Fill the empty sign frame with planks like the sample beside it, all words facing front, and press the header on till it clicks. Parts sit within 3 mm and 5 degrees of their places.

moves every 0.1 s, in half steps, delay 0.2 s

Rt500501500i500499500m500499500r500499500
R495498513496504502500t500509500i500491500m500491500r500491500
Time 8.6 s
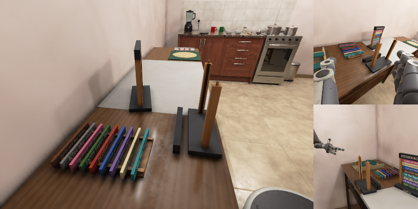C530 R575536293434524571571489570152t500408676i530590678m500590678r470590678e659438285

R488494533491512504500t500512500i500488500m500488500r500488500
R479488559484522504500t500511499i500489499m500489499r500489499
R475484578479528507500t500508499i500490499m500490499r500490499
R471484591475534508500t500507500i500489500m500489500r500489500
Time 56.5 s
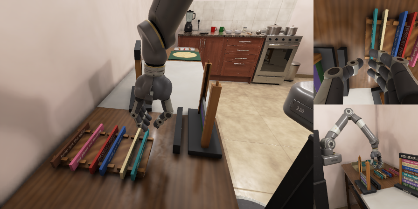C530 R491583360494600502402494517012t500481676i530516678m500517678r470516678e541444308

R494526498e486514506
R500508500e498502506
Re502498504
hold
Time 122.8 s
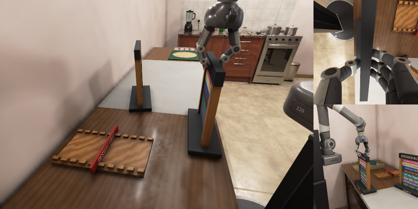C530 R549537390496600500401496517020t500477675i530520677m500520678r470520677e615415334

R500516500
R502516500
R500500502500500500500
R500500500i500484494
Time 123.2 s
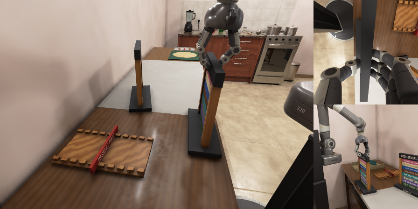C530 R549538390496600500402496517019t500477674i530520677m500520677r470520677e614415334

hold
hold
hold
hold
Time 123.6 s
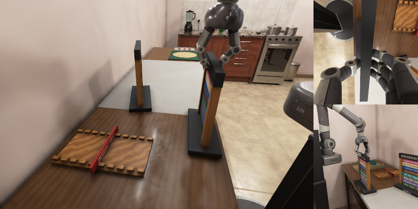C530 R549538390496600501402495517019t500477675i530520677m500520678r470520677e615415334

R502500500
R502498500
R502496500
hold
hold
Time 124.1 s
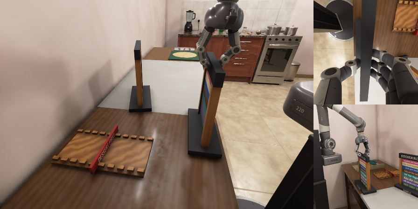C530 R549538390495600501402495517019t500477675i530520677m500520678r470520677e616415334

R500498500t500516494i500492497m500491497r500492497
R500500500t500499500i500499500m500499500r500499500
Rt500499500i500501500m500501500r500501500
Rt500498500i500503500m500502500r500502500
Rt500497500i500504500m500504500r500504500
Rt500493500i500508500m500509500r500508500
Rt500493500
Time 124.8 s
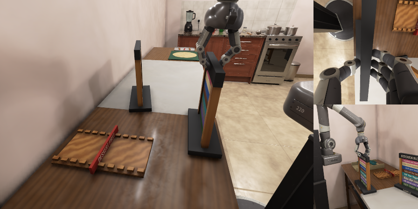C530 R550538390496600500402496517026t500474675i530523678m500523678r470523678e615415334

Rt500496501m500505500r500505500
Rt500498501
R500496500t500498500i500502500m500502500r500502500
R500480500t500498500
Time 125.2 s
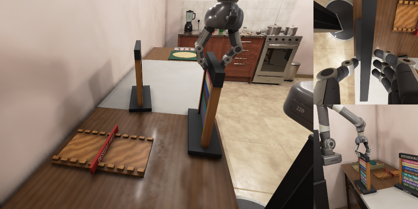C530 R550538390496600500402496517039t500468676i530530678m500530678r470530678e615415334

R500458500t500496500i500504500m500504500r500504500
R500436502502500502500t500488500i500512500m500511500r500512500e550504497
R496424504506500504500t500484500i500516500m500516500r500516500e550504481
R494438506512500508500i500513500e546506477
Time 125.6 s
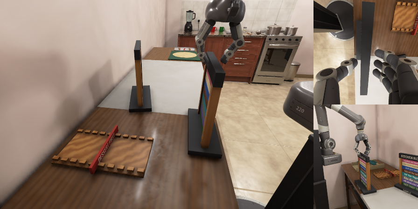C530 R549529390495600501402494517049t500463676i530535678m500535678r470535678e623416335

R490456510518500512500e538504473
R490468512518500512500t500496500e523502462
R490478508514500510500e507500460
R492486506510500508500e497500464
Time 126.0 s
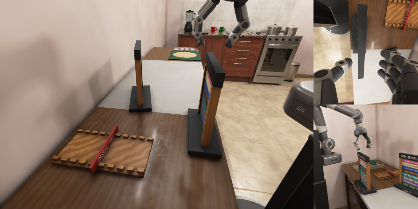C530 R547517392487598513402485516073t500451676i530547678m500548678r470547678e632417328

R494488506508500506500e491498462
R496488506508500506500e487498458
R496490504508500506500e483498456
R496492502506500506500e479500458
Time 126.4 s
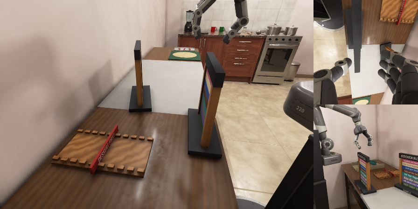C530 R546514394481596520403478514074t500450676i530548678m500548678r470547678e630417319

R496494504504500504500e475500462
R498496504504500502500e473500466
R498498502e482500480
hold
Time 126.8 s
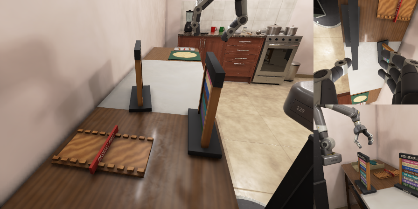C530 R545513395478595524404475513075t500450676i530548678m500548678r470547678e625416310

hold
hold
hold
hold
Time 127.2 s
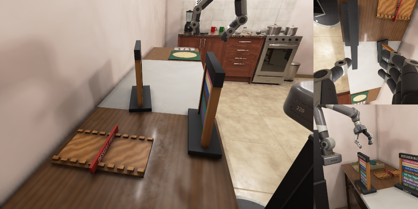C530 R545513395478595524404475513075t500450676i530548678m500548678r470547678e624416310

hold
hold
hold
hold
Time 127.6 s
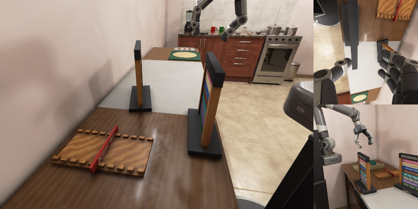C530 R545513395478595524404475513075t500450676i530548678m500548678r470547678e624416310

hold
hold
hold
hold
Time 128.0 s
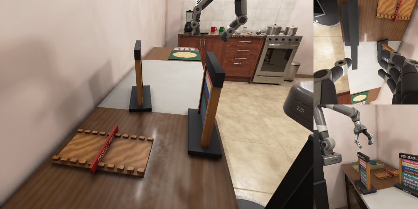C530 R545513394478595524404475513075t500450676i530548678m500548678r470547678e624416310

done
